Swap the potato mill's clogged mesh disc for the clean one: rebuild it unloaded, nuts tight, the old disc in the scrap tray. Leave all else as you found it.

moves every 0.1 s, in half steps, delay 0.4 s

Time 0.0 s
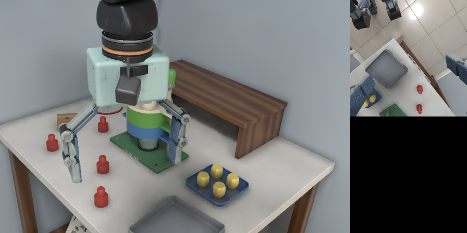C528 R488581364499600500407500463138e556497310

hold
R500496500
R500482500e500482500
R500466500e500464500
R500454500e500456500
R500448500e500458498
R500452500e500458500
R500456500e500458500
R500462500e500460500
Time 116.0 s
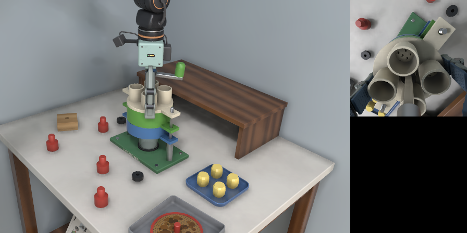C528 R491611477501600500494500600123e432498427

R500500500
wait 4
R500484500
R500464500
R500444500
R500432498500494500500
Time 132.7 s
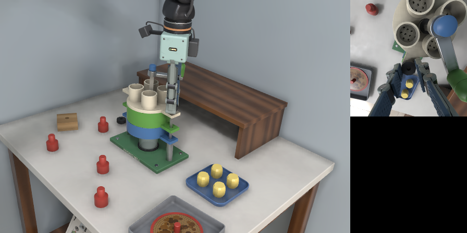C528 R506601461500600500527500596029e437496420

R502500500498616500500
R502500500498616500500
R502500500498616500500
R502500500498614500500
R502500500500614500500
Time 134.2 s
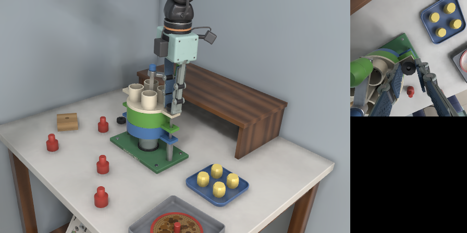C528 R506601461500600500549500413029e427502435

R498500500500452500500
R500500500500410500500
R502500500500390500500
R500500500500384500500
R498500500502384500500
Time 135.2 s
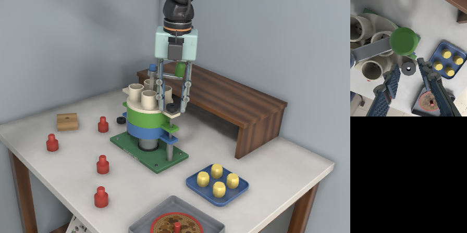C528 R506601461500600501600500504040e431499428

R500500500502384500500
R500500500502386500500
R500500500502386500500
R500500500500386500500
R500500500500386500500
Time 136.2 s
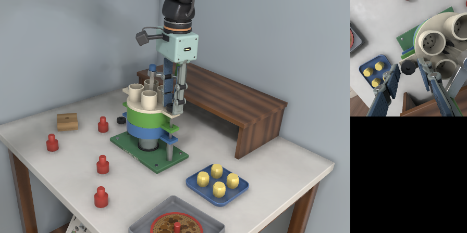C528 R506601461500600500440500580040e439496416

R500500500502384500500
R500500498502384500500
R500500500500386500500
R498500500500384500500
R500500500500384500500
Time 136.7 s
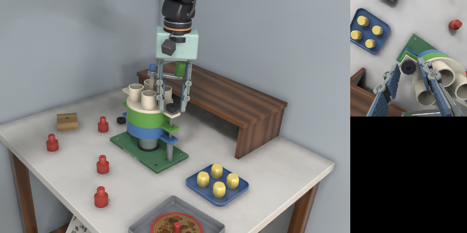C528 R506601461500600500401500484040e444496410

R500502498502388500500
R500500500502384500500
R500500500500386500500
R500500502500384500500
R500500500500392500475
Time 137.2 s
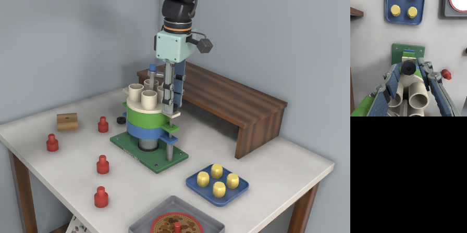C528 R506601461500600500467500406040e449498404

R500500498500432500500
hold
R500500500500496500500
hold
hold
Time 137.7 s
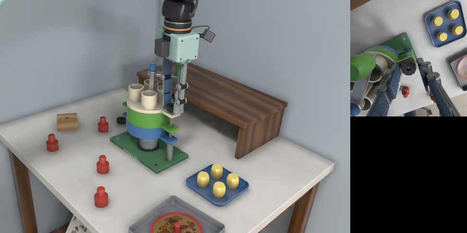C528 R506601461500600500563500422033e454500398

hold
hold
R500500500500550500500
R500500500500598500500
R500502500500614500500
R500502500500614500500
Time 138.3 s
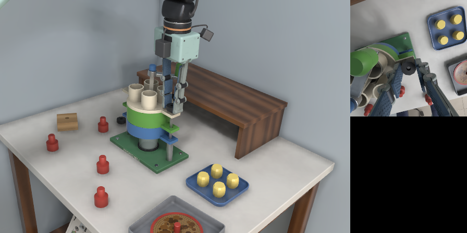C528 R506601461500600500566500425029e454501397

R500502500500616500500
R500502500500614500500
R500502500500616500500
R500502500498616500500
R500502500498616500500
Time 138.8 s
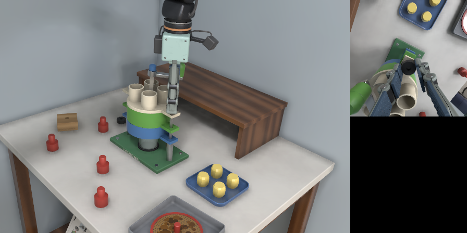C528 R506601461500600500483500401029e450499402

R500502500498614500500
R500502500498614502500
R500502500498616502500
R502502500500616500500
R502502500500616500500
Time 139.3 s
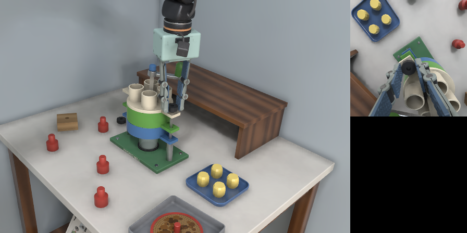C528 R506601461500600501405500469029e445497408

R502502500498614500500
R502502500498614500500
R502502500498616500500
R502502500498616500500
R502502500498616500500
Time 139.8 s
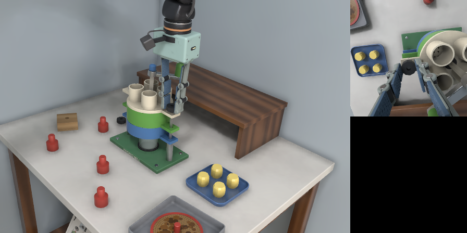C528 R506601461500600500435500576029e440496415

R502502500498614500500
R502502500498614500500
R502502500498614500500
R502502500496614499500
R502502500496614499500
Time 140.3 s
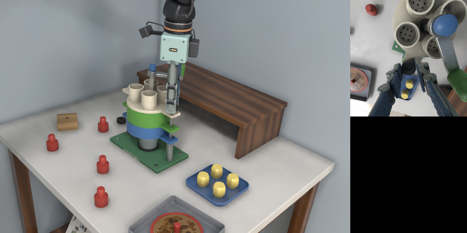C528 R506601461499600501538499593029e436497421

R502502500498616502500
R502502500500616500500
R502502500498616500500
R502502500498616500500
R502500500498616500500
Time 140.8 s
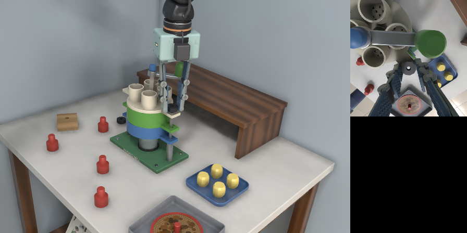C528 R506601461500600500598500522029e432498426

R502500500500606500500
R502500500500568500500
hold
R502500500500504500500
hold
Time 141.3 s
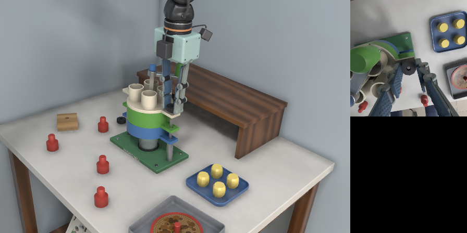C528 R506601461500600501558501419029e428502435

hold
R502500500500498500511
hold
hold
hold
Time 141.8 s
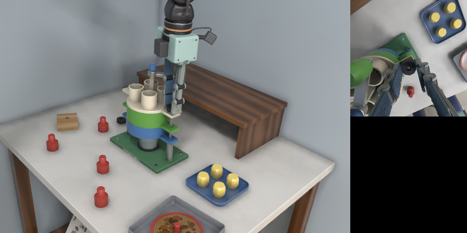C528 R506601461500600500548501412029e427502435

R498502500500492500500
R498502500500452500500
R500500500500408500500
R500498500500390500500
R500498500502384500500
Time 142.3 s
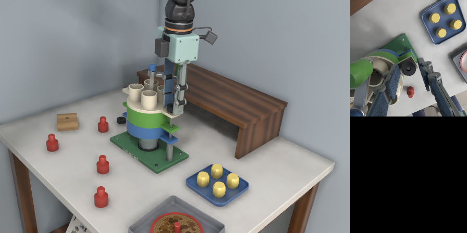C528 R506601461500600501549501413040e428502435

R500500500502386500500
R500500500500386500500
R500500500500386500500
R500500500502384500500
R500500500502384500500
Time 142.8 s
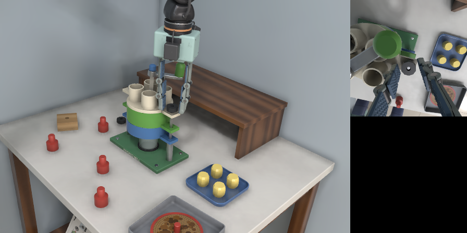C528 R506601461500600500599500483040e430500430

R500500500500386500500
R500500500500386500500
R500500500502386500500
R500500500502384500500
R500500500500384500500
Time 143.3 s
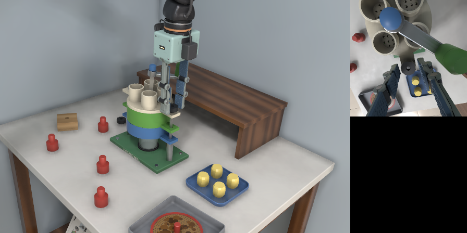C528 R506601461500600500561500579040e434497423

R500500500500384500500
R500500500500386502500
R500500498500386502500
R500500500502384500500
R500500500502386500500
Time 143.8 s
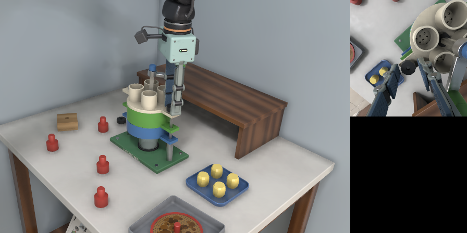C528 R506601461500600500458500591040e439496417

R500500500500386500500
R500502500500384500500
R500500500502384500500
R500500500502386500500
R500500500500386500500
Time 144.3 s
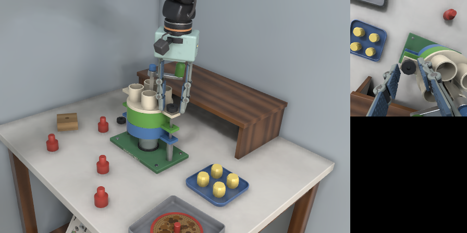C528 R506601461500600500400500507040e443496411

R498500500500384500500
R500500500502386500500
R500500498502386500500
R500500500500386500500
R500500500500384500500
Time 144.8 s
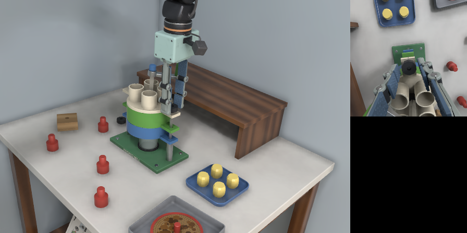C528 R506601461500600500448500415040e448498405

R500500500502392500475
R500500500502436500500
R498500500500476500500
R500500502
R500500500
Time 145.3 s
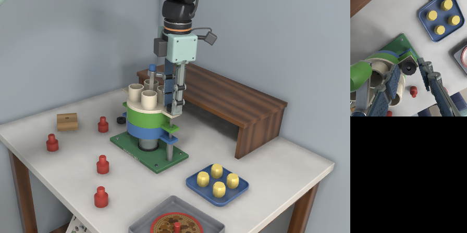C528 R506601461500600500550500413040e453500399

hold
hold
hold
R500500500500546500500
R500500500500592500500
